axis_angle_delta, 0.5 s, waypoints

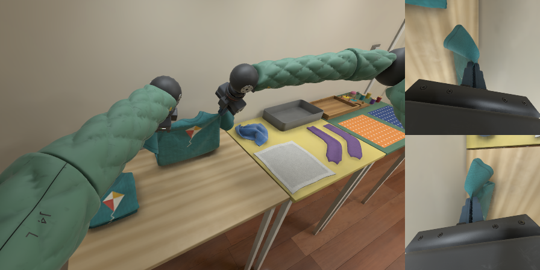R 848 -154 1075, 51 -14 -85, -86 -6 -51, 3. L 912 93 1075, 52 -13 -85, 72 -47 51, 3. Base. Camera 384 352 1464, 61 -52 -60, -65 -76 1

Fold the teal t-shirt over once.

right position: -5.1 1.4 -4.8; rotation: -0.53 -0.49 0.69 5.1; gripper: 0.1
left position: -5.1 1.3 -4.8; rotation: 0.25 -0.66 -0.71 5.4; gripper: 0.1
base: 0.0 0.0 0.0
